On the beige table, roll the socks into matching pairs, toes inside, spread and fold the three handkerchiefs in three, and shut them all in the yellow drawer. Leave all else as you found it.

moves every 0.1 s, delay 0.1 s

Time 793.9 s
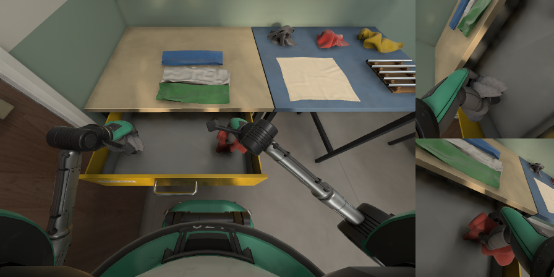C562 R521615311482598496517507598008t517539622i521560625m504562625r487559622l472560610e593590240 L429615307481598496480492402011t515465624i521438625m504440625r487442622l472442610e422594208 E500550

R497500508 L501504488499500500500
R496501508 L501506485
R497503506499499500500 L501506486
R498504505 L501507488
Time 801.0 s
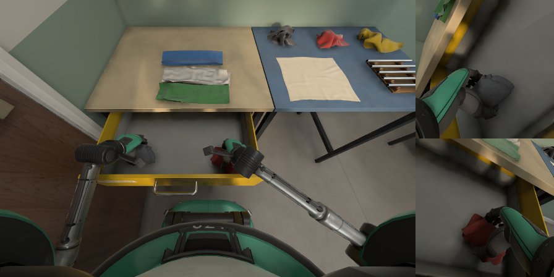C562 R519634300481598491517512598072t515503624i521591625m504591625r488591621l472590609e593591229 L430632304481598494480490403072t515496625i521409625m504409625r487409622l472407608e425593201 E500550

R500498500e502499503 L500498500
R500494501502500500500e503499503 L500494501501500500500r500499500
R500489501503500500500e502499502 L500489501503500500500
R500482501503500499500e501499502 L501483502503500499500
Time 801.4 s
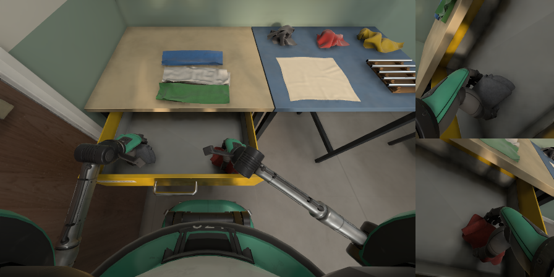C562 R519633300481598492517511598077t515501624i521593625m504593625r488594621l473593608e594591230 L430631304481598494480490403077t515499625i521407625m504407625r488407622l472405607e425593201 E500550

R501476502503500499500e500499505 L501478503503500499500
R500473504503500499500 L501475504503500499500
R500474504503500499500t500503500i500498500m500497500r500497500l500499500 L502475505504500499500t500498500i500503500m500503500r500502500l500502501
R499474506506499498500t501505500m500499500 L503475507506499498500m500501500r500506500l500505502
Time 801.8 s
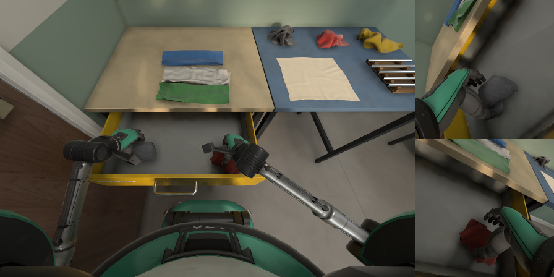C562 R519624301482598496517507598077t515500624i521593625m504593625r488594621l473593608e594591232 L430623305482598499479495402078t515499625i521407625m504407625r488406622l472405607e424593201 E500550

R499476507508497497500t500502500i500498500m500498500l499498501 L505476508508498497500t501493501i500505501m500502500
R498477510510497496500t500502500r500496500l499500500 L507477510509497496500t500497500i500504500m500504500r500503500
R499477513510497496500t500506500i500496500m500497500r500494500l499498500 L509477513509497495500t500497500i500505500m500505500r500504500l500504500
R498477517510496496500t500502500i500497500m500498500r500498500l500499500 L511477516509497495500m500505500
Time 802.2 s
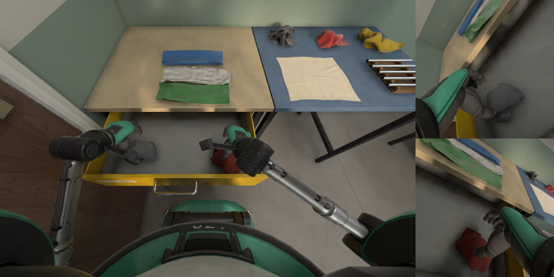C562 R518614305485599506514496599072t515504624i521591625m504591625r488591621l473589609e593591235 L433613309486599508482506402069t515494625i521412626m504409625r488412622l472410609e426594202 E500550

R497476521510496496500t500505500i500495500m500495500r500494500l500495500 L514477519509497495500t500498500i500505500m500505500r500505500l500505500
R496476524510496496500t500505500i500495500m500495500e496498521 L516476522510496496500t500497500m500505500r500504500e502505516
R497477526510497496500i500495500m500493500r500495500l500495500e496497522 L518476523510497496500t500495500i500505500m500505500r500505500l500505500e498505519
R497477528510497496500t500505500i500495500r500495500l500497500e495496522 L520476525509497496500t500492500i500505500m500505500r500504500e503506523
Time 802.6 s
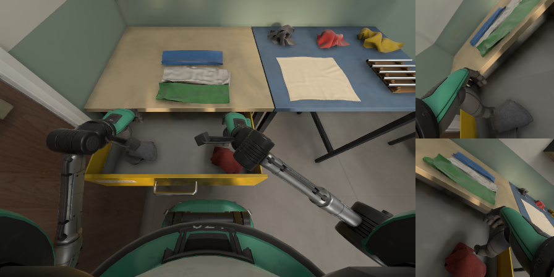C562 R517604313491598519508482598061t515509624i521585625m504586625r488584621l473584609e592591242 L438604317492598520487519403061t515493625i521417625m504416625r488417622l472416609e428596207 E500550

R496476530510497496500t500504500i500495500m500495500r500495500l500495500 L522475527509497495500t500495500i500505500m500505500r500505500l500505500e509508527
R496475533511496496500t500504500i500495500m500495500r500495500 L524474530510497495500i500505500m500505500r500505500e501505530
R496478532510497496500t500504500i500495500m500495500r500496500l500497500 L523477529509497496500t500496500m500504500e500503530
R497485521506498498500t500499500i500499500m500499500 L515485519506498497500l500501500e502502520
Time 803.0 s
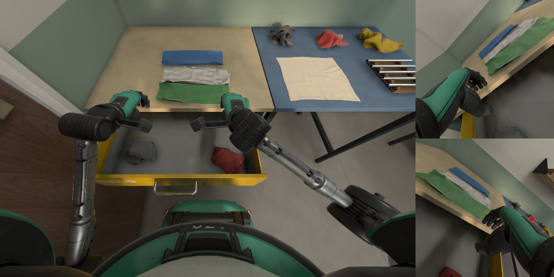C562 R516595326495594532502468595050t515515624i521579625m504580625r488578621l473579609e589589251 L447594328497594533493532406049t515486625i521423625m504422625r488423622l472421609e430599218 E500550

Rt500504500i500498500m500499500 L506493507t500499500
R500499500501500500500t500501500m500498500 Lt500495499i500503500m500502500
Rt500503500m500499500 Lt500498500i501500500m500501500
Rt500507499i500496499m500497499 Li500499500
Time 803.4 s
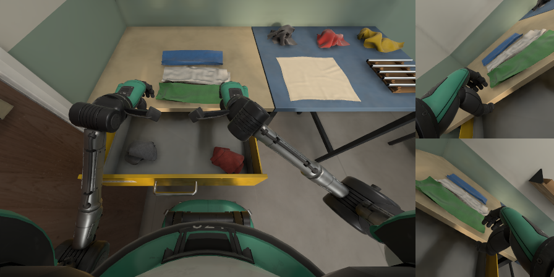C562 R515591332496593537500463593044t515518624i521576625m504577625r488576621l473578609e588588254 L451590333498593537496537407043t515483625i521425625m504425625r488424622l472422609e430599223 E500550

Rt500502500i500499500m500499500 Lm500499500
Rt500499500
L500500500
L500501500
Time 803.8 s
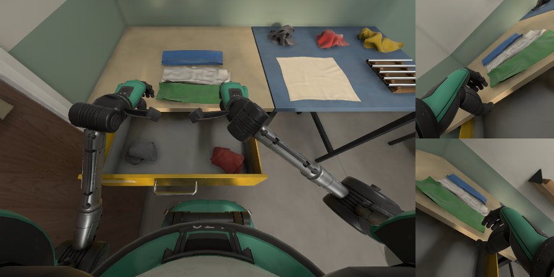C562 R515591332496593538500462593039t515520624i521574625m504575625r488576621l473578609e588588254 L451590333499593538496537407042t515481625i521425625m504425625r488424622l472422609e430599223 E500550

hold
hold
hold
R499505509t500495500i500505500m500505500r500505500l500505500 L505503511t500505500i500495500m500495500r500495500l500496500
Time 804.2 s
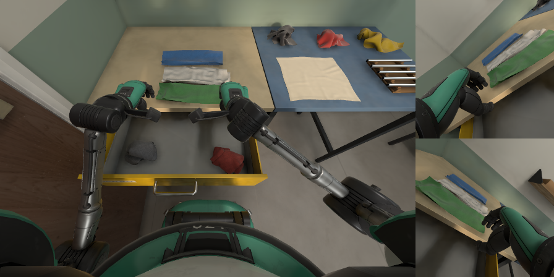C562 R515591332496593538500462593041t515519624i521575625m504575625r488576621l473578609e588588254 L451590333498593538496537407042t515481625i521425625m504425625r488424622l472422609e430599223 E500550

R497509518499500499500t500497500i500503500m500503500r500503500l500503500 L511508521499499499500t500502500i500498500m500498500r500498500l500498500
R495512523t500492500i500508500m500507500r500508500l500507500 L514510526t500507500i500494500m500494500r500493500l500494500e503500525
R495511521500500499500t500498500i500502500m500502500r500502500l500502500 L513510524499499499500t500502500i500499500m500499500r500498500l500499500e496498523
R496510517500500499500t500493500i500507500m500506500r500507500l500506500 L510509520499499499500t500507500i500494500m500494500r500494500l500494500e497498519
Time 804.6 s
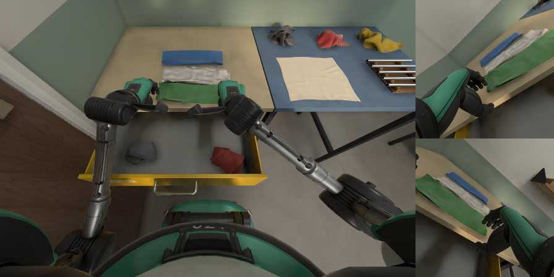C562 R514594337497593537500463593050t515515624i521579625m504580625r488580621l473582609e586588257 L454593340499593536497536407049t515485625i521421625m504421626r488421622l472419609e432600229 E500550

R497509513500501499500t500498500i500502500m500502500r500501500l500501500 L509509516499499499500t500501500i500499500m500499500r500499500l500498500e504499515
R498509509500501499500t500493500i500507500m500507500r500507500l501503500 L507509512499499499500t500506500i500494500m500494500r500494500l500494500e506500509
R498510506t500489500i500510500m500510500r500510500l500507498 L505509508499499499500t500510500i500490500m500490500r500490500l501495499
R499509503500500499500i500510500m500510500r500510500 L502509503t500515500i500485500m500485500r500485500l501491497
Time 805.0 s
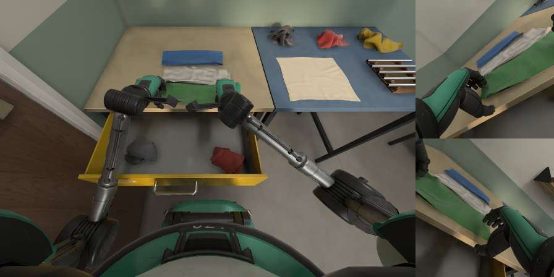C562 R513598343499593536500464593060t515509624i521585625m504585625r488585621l473587610e583588259 L458597347499594535499535406058t515490625i521417626m504417626r488416622l472413609e432599236 E500550

R499509501r500506500l499507497 L500512501t502515499l500492496
R500509501 L500516500t503516498l499493498
R500509501 L499519500t504518497l498494497
R500509502 L499522500t505520497l499496498
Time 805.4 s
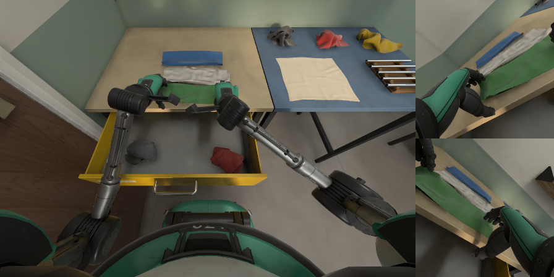C562 R513602345500593537500463593080t515499624i521594625m504594625r488595622l472594608e582589259 L458597349500594535499535406076t512494626i521402626m504402626r488402622l473405607e433599238 E500550

R499508502l500503499 L499525500t506522496
R499506502499500500500 L499525500500499500500t507525496
Lt508527495
Lt509529494
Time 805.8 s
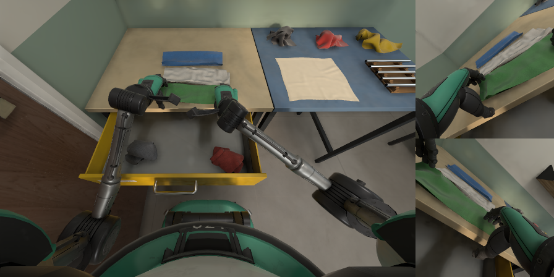C562 R513605345500593536500464593081t515499624i521595625m504595625r488595622l473595607e582590258 L458597349500594534500534406076t512493625i521402626m504402626r488401622l472401605e433599238 E500550

Lt509531493
Lt510533491
Lt511535490
R499500503 Lt511536489
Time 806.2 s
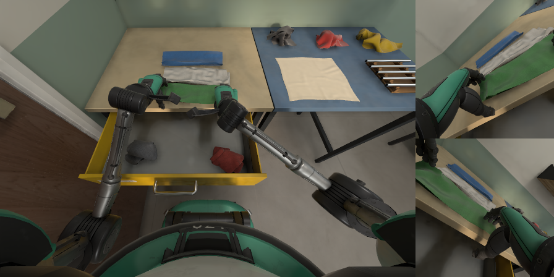C562 R513605345500593536500464593081t515499624i521595625m504595625r488595622l472596607e582590258 L458597349500594534500534406077t512494626i521402626m504402626r488401622l472401605e433599239 E500550

R499500504 L499526499t512537488
R499501504 Lt512538487
Lt513539487
Lt512538487
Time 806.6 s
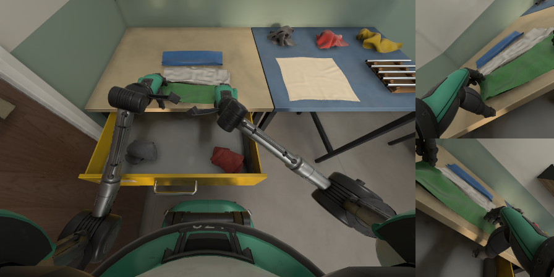C562 R513605345500593536500464593081t515499624i521595625m504595625r488595622l472596607e582589258 L458597349500594534500534406079t513496626i521402626m504402626r488401622l472401605e433599239 E500550

R499500502 Lt513537487
L500523497t513536488
L500515497
L500506497t511536488
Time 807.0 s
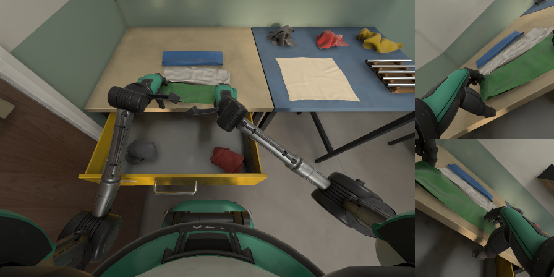C562 R513605345500593536500464593081t515499624i521595625m504595625r488595622l472596607e582589258 L458597349499594534500534406079t514497626i521402626m504402626r488401622l472401605e433599239 E500550

L499483500t497497501
L500479498t491482506
L500488499t491481506
L500497500t495486504
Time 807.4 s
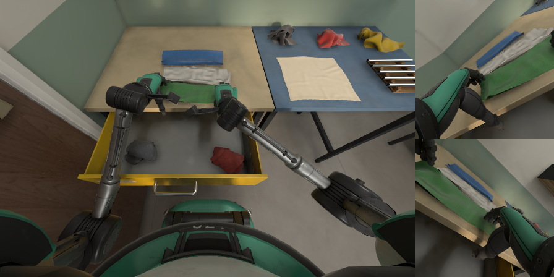C562 R513605345500593536500464593081t515499624i521595625m504595625r488595622l472596607e582589258 L458595347500594534500534406096t520518621i521402626m504402626r488401622l472401605e433599238 E500550

hold
L500500500
L500501500
L500505500
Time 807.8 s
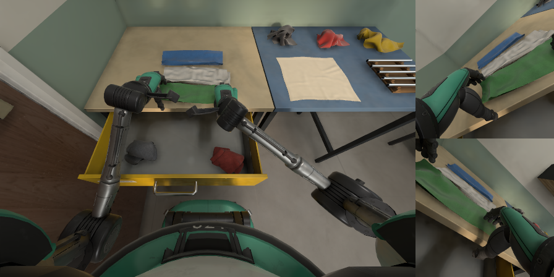C562 R513605345500593536500464593081t515499624i521595625m504595625r488595622l472596607e582589258 L458594348500594534500534406088t515505625i521402626m504402626r488401622l472401605e433599238 E500550

R500501500 L500510499
R500502500 L500512499
L500511499
R500501499 L500511499
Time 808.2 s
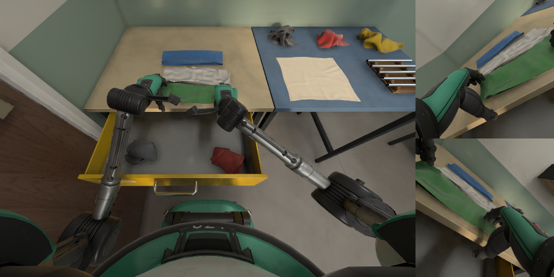C562 R513605345500593536500464593081t515499624i521595625m504595625r488595622l472596607e582589258 L458597347500594534500534406087t515504625i521402626m504402626r488401622l472401605e433599236 E500550

L500511499
R500501500 L500511499
R500501500 L500509500
L500505500
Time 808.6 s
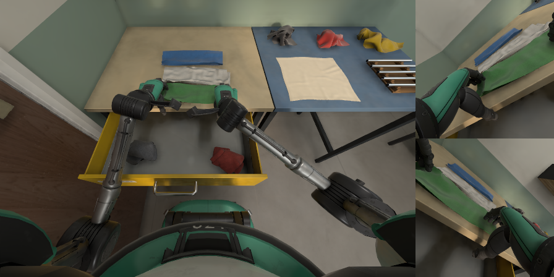C562 R513606345500593536500464593081t515499624i521595625m504595625r488595622l472596607e582589257 L458602347500594534500534406087t515504625i521402626m504402626r488401622l472401605e433599234 E500550

L500502500
hold
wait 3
R501500498
hold
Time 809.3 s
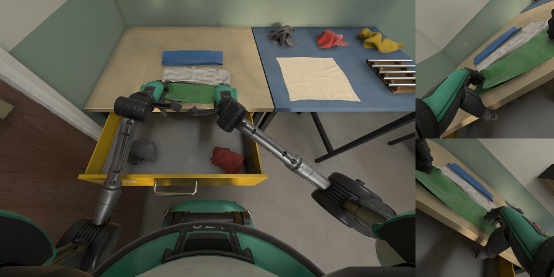C562 R513606345500593536500464593081t515499624i521595625m504595625r488595622l472596607e582589257 L458603347500594534500534406087t515504625i521402626m504402626r488401622l472401605e433600233 E500550

hold
hold
hold
R500501499 L500502500
R500502499t500502500i500498500m500498500r500499500l500499501 L500504500t500499500i500502500m500502500r500502500l500502501
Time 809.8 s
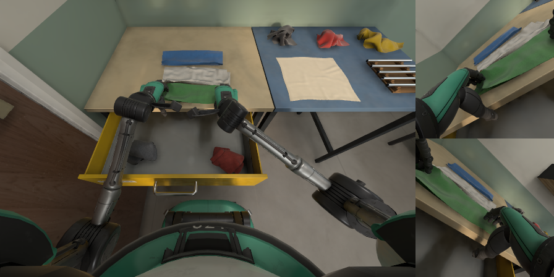C562 R513606344500593536500464593081t515499624i521595625m504595625r488595622l472596607e583589257 L458603347500594535500535406087t515504625i521402626m504402626r488401622l472401605e433600233 E500550

R500502499502500500500t500505501m500499500r500494500l500495502 L500504499501500500500t500497501m500501500r500506500l500504502
R500502499503500500500t500503500m500498500r500498500l500499501 L500502498503500500500t500489501i500505501m500503500l500504502
R500502498503500500500t500504500i500498500r500496500l500496501 L500501498504500500500t500497499i500503500m500504500r500502500l500502501
R500501498503500500500t500511500i499494501m500496500 L500501497504500500500t500500499i500504500m500505500r500502500l500502501
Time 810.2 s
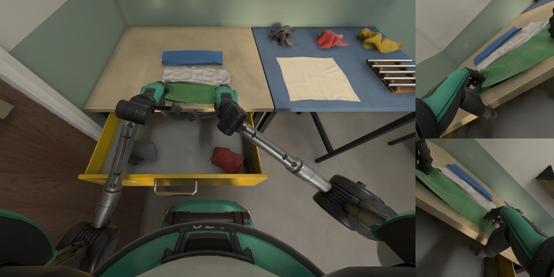C562 R513606344500592539500461592076t515503625i521594625m504595625r488592622l472593608e583590256 L458604347500593537500537407079t515498626i521405626m504403625r488407622l472405607e433600232 E500550

R500501497503500500500t500501500i500496500m500495500r500498500l500499500 L500500497503500500500t500507499m500505500l500502501
R500501497503500500500t500503500m500498500r500497500l499501500 L500500496503500500500i500503500m500505500r500504500
R500501496503500500500t501511499i500492500m500496500r500496500l499500500 L500500496504500500500i500504500m500505500l500503501
R500501496503500500500t500501500i500496500m500495500 L500501496504500500500t500494501i500501500m501500500r500504500l500503501
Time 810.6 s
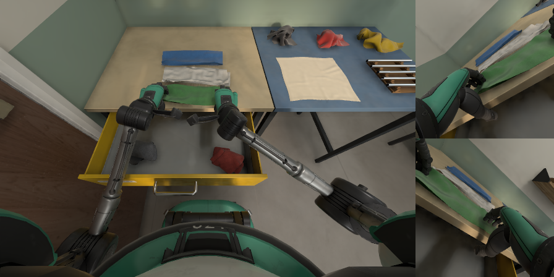C562 R513606343500590543500457590068t515508625i521590625m504592625r488588622l473588610e584590254 L458604346500591542500542409080t515504624i521409626m504409625r488409622l473407608e433600228 E500550

R500500496504500500500i500496500m500495500 L500500496504500500500t500483501i500505500m500502500l500503501
R500501496503500500500t500501500i500499500m500499500r500497500l500498499 L500500495504500500500t500496500i500503500m500505500r500504500l500505501
R500501496503500500500t500510499i500496500m500499500e504499497 L500500495504500500500t500496499i500504500m500505500r500504500
R499500496503500500500t500502500i500495500m500495500r500497500l500498499e504499497 L500501495504500500500t500495499i500504500m500505500r500505500l500505500
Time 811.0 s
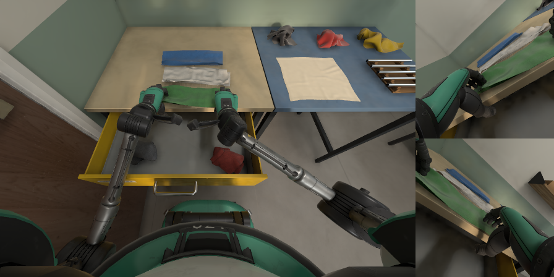C562 R513606342500588547500453588061t515512625i521587625m504588625r488585622l473585609e585591252 L458604344500588547500547412067t515495625i521413626m504413625r488413622l473413609e433600224 E500550

R500500496504500500500r500498500l500499500e504500496 L500500495504500500500m500505500
R500501496504500500500t500497500i500495500m500495500r500497500l500497500 L500501495504500500500t500497500i500504500m500505500r500504500l500503500
R500501496504500500500i500496500m500495500 L499500496505500500500t500496500i500504500m500504500e496499490
R500501496505500501500t500506500i500497500m500499500r500497500l500497500 L500501496506500500500t500495500i500502500m500501500r500505500l500504500e494498489
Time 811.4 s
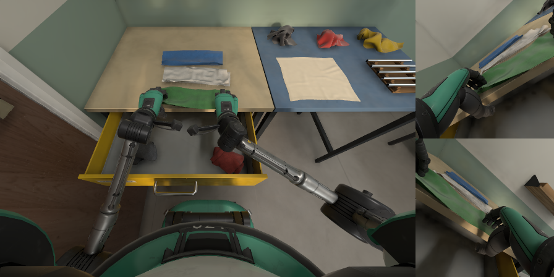C562 R513606340500585552499448585055t515513624i521582625m504584625r488581622l473583609e586591251 L458604343500585552500552415057t515490625i521418626m504418625r488418622l473417609e433600219 E500550

R500501496506500501500t500501500m500498500l500498500 L500501495506500500500t501485498i500507499m500503499l500504500
R500501496506500500500t500503500i500495500m500495500r500496500l500497500 L500501494506500500500t500498500i500504500m500505500r500504500
R500501496506500500500 L500500495506500500500t500499500i500501500m500502500r500504500l500504500
R500501495507500500500t500504500i500495500m500495500r500496500l500496500 L500501495506500500500t500494500i500504500m500504500r500505500l500505500e500497487
